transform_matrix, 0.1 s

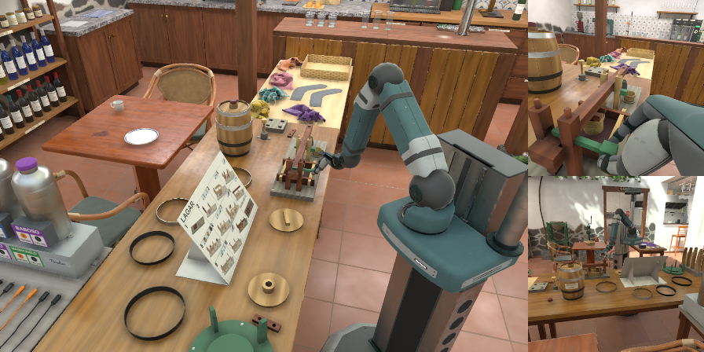R 57 -557 140, 43 -40 -81, -66 -75 3, 6, tips 16 31 124, 16 59 126, 7 44 66. Base. Camera 838 557 1049, -36 -74 -57, -90 43 0
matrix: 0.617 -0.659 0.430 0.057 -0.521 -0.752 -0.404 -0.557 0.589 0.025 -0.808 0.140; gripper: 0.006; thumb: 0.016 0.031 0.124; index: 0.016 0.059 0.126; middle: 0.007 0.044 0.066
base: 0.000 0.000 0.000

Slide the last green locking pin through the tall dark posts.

matrix: 0.617 -0.655 0.437 0.062 -0.519 -0.756 -0.399 -0.561 0.591 0.019 -0.806 0.140; gripper: 0.000; thumb: 0.016 0.036 0.123; index: 0.016 0.054 0.125
base: 0.000 0.000 0.001
